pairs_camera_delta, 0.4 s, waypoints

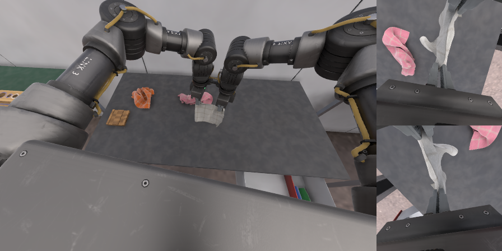R 163 -88 646, 0 50 87, 38 -80 46, 3. L 54 -127 670, 1 50 87, -37 81 -46, 8. Base. Head 12 60. Camera 1523, 0 -50 -87

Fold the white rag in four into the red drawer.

R: position x=+1 y=+0 z=+1 rotation rx=+0.0 ry=+0.2 rz=-0.1 grip=-3 | L: position x=-1 y=+0 z=+0 rotation rx=+0.1 ry=+0.0 rz=+0.2 grip=-3 | base forward=+0 left=+0 turn_left=-2.8
